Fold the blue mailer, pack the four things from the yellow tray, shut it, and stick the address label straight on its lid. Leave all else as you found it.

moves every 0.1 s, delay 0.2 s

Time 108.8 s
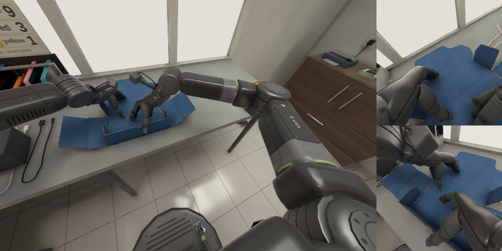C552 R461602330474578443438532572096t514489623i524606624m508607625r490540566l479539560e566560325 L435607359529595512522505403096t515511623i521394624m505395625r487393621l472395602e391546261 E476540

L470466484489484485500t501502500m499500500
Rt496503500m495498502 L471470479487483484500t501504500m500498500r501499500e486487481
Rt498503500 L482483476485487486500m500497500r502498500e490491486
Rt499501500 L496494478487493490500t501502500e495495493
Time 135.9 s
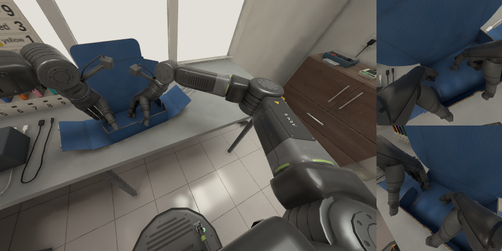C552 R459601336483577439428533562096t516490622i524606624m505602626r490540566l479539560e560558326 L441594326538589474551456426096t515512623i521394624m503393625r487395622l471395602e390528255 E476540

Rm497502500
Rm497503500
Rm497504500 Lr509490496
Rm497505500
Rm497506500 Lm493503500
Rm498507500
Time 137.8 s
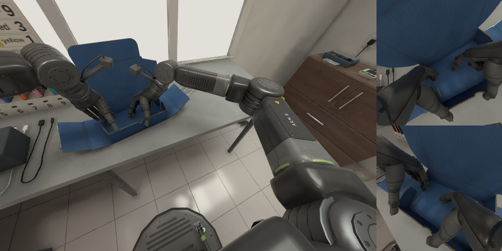C552 R460601336483577439429533562096t515491622i524606624m508608625r490540566l479539560e560558326 L440594326538589474552456427096t515512623i521394624m503393625r488391621l471395602e390528255 E476540

Rm494506499 Lr508496498
Rt500501500m493505499
Rm493504499
Lm495504501r508497499
Rm493503500
Rm492502500 Lr507497499
Rt500500501m492502501 Lr507498499
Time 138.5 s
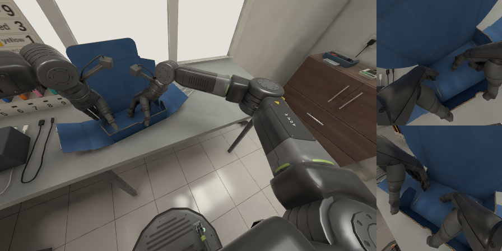C552 R460601336483577439428533561096t514492622i524606624m508610624r490540566l479539560e560558326 L440594326538589474552456427096t515512623i521394624m503394625r488391621l471395602e390528255 E476540

Rt501500501m492501501
hold
Rm492500501 Lr506498498
hold
Rm492499501
Lm495503500r506498499
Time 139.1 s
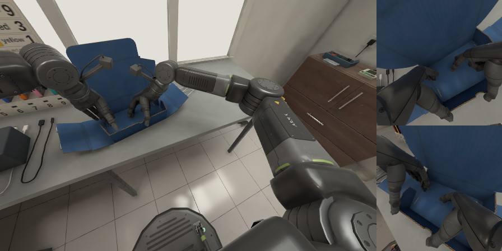C552 R459601336483577438428533561096t515489622i524606624m507609625r490540566l479539560e560558326 L440594326538589474552456427096t515512623i521394624m504394625r488392621l471395602e390528255 E476540

Rm492498501 Lr506499499
Lm495502501
Rm492497501 Lm495502501
Lr505499500
Rm493496501
hold
Lr505499500
Rm493495501
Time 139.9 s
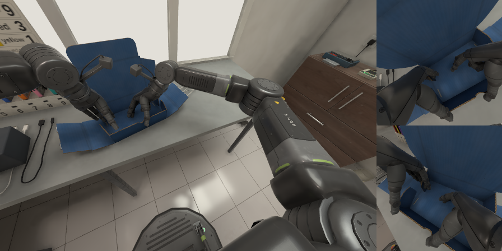C552 R459601336483577438428533561096t515490622i524606624m506609625r490540566l479539560e560558326 L440594326538589474552456427096t515512623i521394624m504394626r488392621l471395602e390528255 E476540

Rm493495502 Lm496502500r505500499
hold
Rm493494502 Lr504500499
Lm496501500
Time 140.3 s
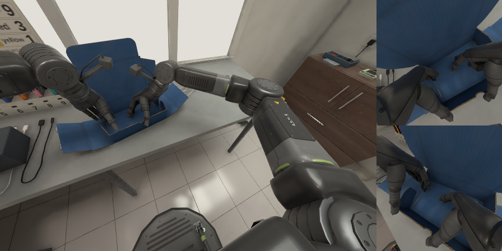C552 R459601336483577438428533561096t515489622i524606624m506608625r490540566l479539560e560558326 L440594326538589474552456427096t515512623i521394624m504394626r488393622l471395602e390528255 E476540

hold
Rm493493501
Lr504500500
Rm493493502 Lm496501499
Lm496500499
Rm493494502
Lm496500500
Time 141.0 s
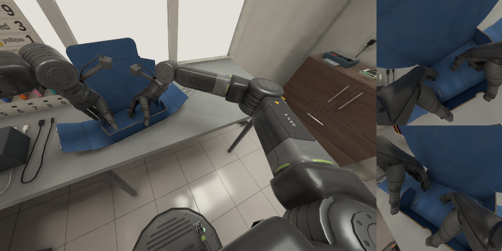C552 R459601336483577438428533561096t515489622i524606624m506606625r490540566l479539560e560558326 L440594326538589474552456427096t515512623i521394624m504395625r488393621l471395602e390528255 E476540

Rm494495501
Rm495496501
Rm495497501 Lr503501500
Rm496499501
Rm496500501 Lm497500501
Rm496501501 Lr503501501
Rm497502501
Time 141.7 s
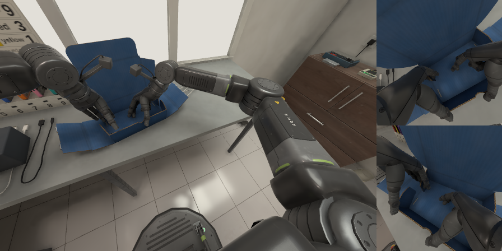C552 R460601336483577439428533562096t516490622i524606624m505603625r490540566l479539560e560558326 L440594326538589474552456427096t515512623i521394624m504394625r488393621l471395602e390528255 E476540

hold
Rt499502500m497503501 L500500500500499499500
Rm497504501
Rm497505501 Lr503501500
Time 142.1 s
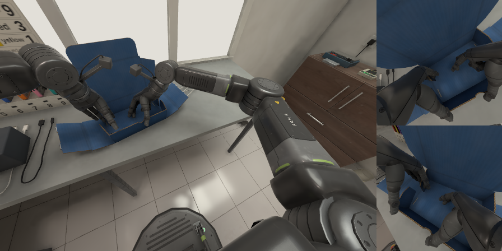C552 R460601336483577439429533562096t516490623i524606624m505603626r490540566l479539560e560558326 L440594326538589475552456427096t515512623i521394624m504393626r488393622l471395602e390528255 E476540

L499500499t499506498
Rt498501500m497506500 Lt498515493
Rm497507499 Lt498516492
Rm498508499
hold
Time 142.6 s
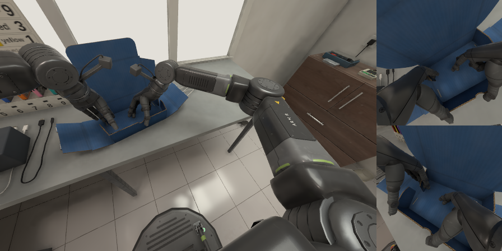C552 R460601336483577439429533562096t516491622i524606624m505603626r490540566l479539560e560557326 L440594326539589475552456427096t515518621i521394624m504393626r488393622l471395602e390528255 E476540

Rm498509499
hold
Rm497509499
Rt498501500m497510499
hold
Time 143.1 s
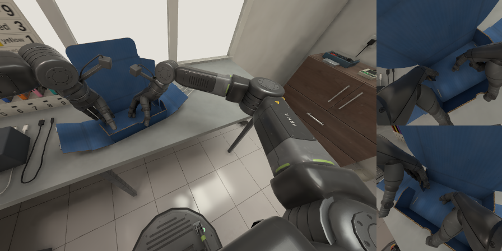C552 R460601336483577439429533562096t516491622i524606624m506604625r490540566l479539560e560557326 L440594326538589475552456427096t513529615i521394624m504393626r488393622l471395602e390528255 E476540

Rm497511499
hold
Rm497512499
Rt498501500
Rm497513498
L500502499501499500500
Rm497514498 L499507496505496505500
L499513494509493510500
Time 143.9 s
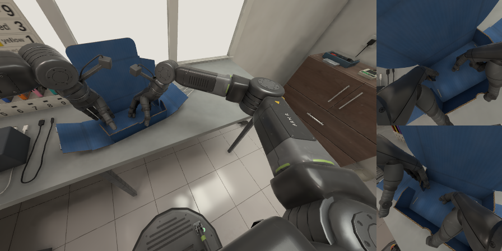C552 R460601336483577439429533562096t515491622i524606624m506604626r490540566l479539560e560557326 L440594326538589475552456427096t513529615i521394624m504393626r488393622l471395602e390528255 E476540

Rm497514498 L498515494512494514500r503499499
Rm497514498 L498516497513497515500
L498516498513499515500m496502500r503496499
Rm497515497 L498515499513500515500m496503500r503494498e510494508
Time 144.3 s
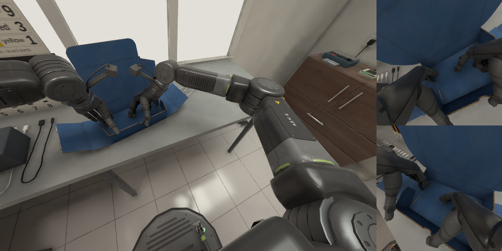C552 R460601336483577439429533562096t515491622i524606624m506605626r490540566l479539560e560558326 L439597326529595486560470426096t513529615i521394624m505393626r487396622l471395602e390526255 E476540

L498512499510500511500
L498509500507500507500t496499500
Rt501498501 Lt494499500
Rt501496501m497516497 L497505500502500502500t495499500r504496499
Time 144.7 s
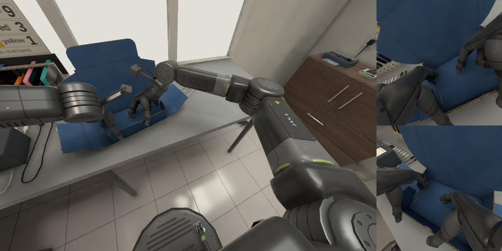C552 R460602336483577439429533562096t514492622i524606624m507605626r490540566l479539560e560558326 L438602326510599501563494423096t514529615i521394624m504394625r487395622l471395602e394524257 E476540

L497504500t498499500
Lt500499500
Rm496516497 Lt500500501
Lt500500501m498501500r502498499
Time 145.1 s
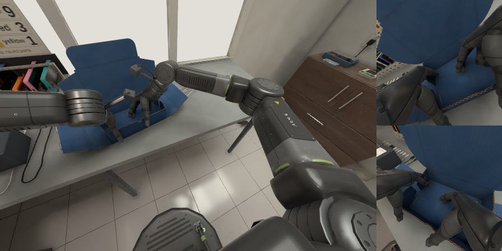C552 R460602336483577439429533562096t515488623i524606624m507605626r490540566l479539560e560558326 L438603326507600504563498423096t510529614i521394624m504394625r487394622l471395602e394524258 E476540

Rm496517496 Lt499501499m499500500r501500500
Lt498504497m500499500r500499500
L498502500500499499500m499500500r500499500
Rm496518496 L498502499498500498500t499501499m499501500
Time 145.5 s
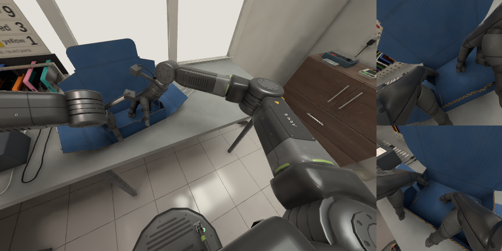C552 R460602336483577439429533562096t515488623i524606624m507605626r490540566l479539560e560558326 L438603326507600504563499423096t511526617i521394624m504394625r487394622l471395602e394524258 E476540

L498501499498500498500m499501500r501501500
L498500499498500498500
L498500499498500499500
L499499499497500498500t498499501r502502501
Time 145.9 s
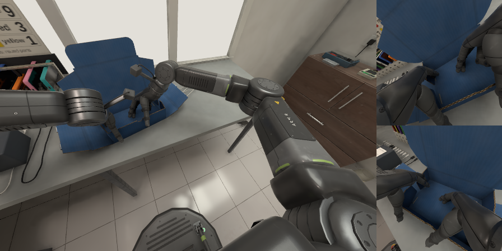C552 R460602336483577439429534562096t515488623i524606624m507605625r490540566l479539560e560558326 L438603326508600502564497423096t512530614i521394624m504393625r486392621l471395602e394524258 E476540

Rm495518496 Lm499501501r502503501
L499499500497500498500
L499499499m499502501
L500499499497500498500r502503501
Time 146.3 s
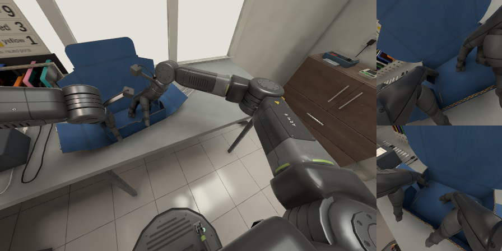C552 R460602336483577438429533562096t515488623i524606624m507606625r490540566l479539560e560558326 L438602326509600499564494423096t510529615i521394624m504393625r487392621l471395602e394524258 E476540

Rm495518496 L500499499497500498500t499500499m498502500r502503501
Lr503504501
Lt501500499
Lt500500499
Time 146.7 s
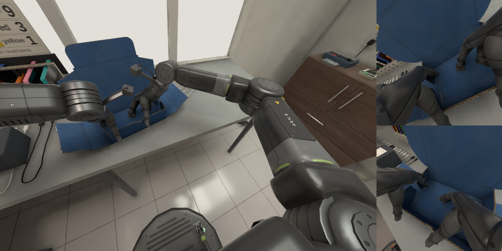C552 R460601336483577439429533562096t515488623i524606624m506606625r490540566l479539560e560558326 L438602325510599496563490423096t509529615i521394624m504394625r487393622l471395602e394523258 E476540

Lt500499500
Rm495518495
Lt504501501
Lt502497503
hold
